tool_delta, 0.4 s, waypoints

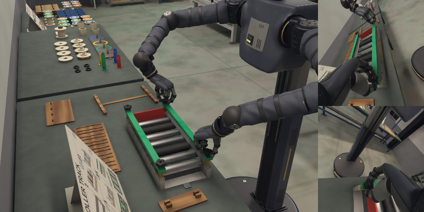R 18 715 1344, 0 100 1, 97 0 -25, 27, tips 14 25 124, 24 68 125, 7 67 125, -10 41 58, -22 40 53. L 164 717 945, 1 100 0, 67 0 -74, 27, tips 15 -26 124, 23 -69 126, 6 -67 125, -10 -41 58, -21 -41 53. Base. Camera 830, -1 49 87, 100 2 0

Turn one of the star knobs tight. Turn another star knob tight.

R502501499500500585486t504512497i499495499m500495498r500500500l500500500 L502500499500499586486t501488497i499510498m500505498r499499499l500499498 B500500500
